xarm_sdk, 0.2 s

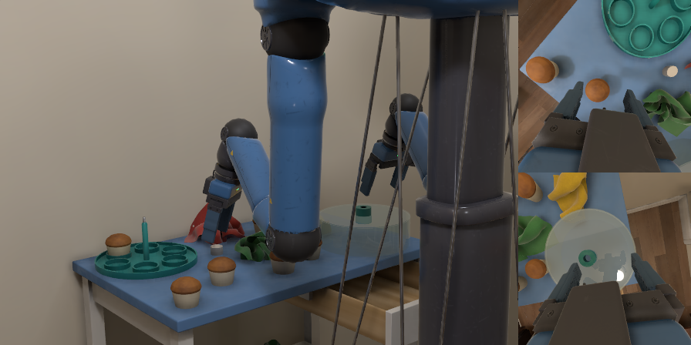R 417 -301 966, 39 0 -92, -1 -100 0, 94. L 426 185 936, 22 18 -96, 63 -78 0, 76. Base. Camera -984 1012 1401, 81 -55 -20, -56 -83 -3
right.set_servo_cartesian([417.1, -301.1, 966.1, -179.9, -22.8, -0.4])
right.set_gripper_position(850)
left.set_servo_cartesian([426.2, 185.2, 936.0, -180.0, -16.2, 39.0])
left.set_gripper_position(686)
base.move(0.0, 0.0, 0.0)

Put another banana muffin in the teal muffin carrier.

right.set_servo_cartesian([417.2, -300.9, 966.2, -179.9, -22.8, -0.4])
left.set_servo_cartesian([404.1, 179.3, 899.7, -180.0, -16.2, 40.0])
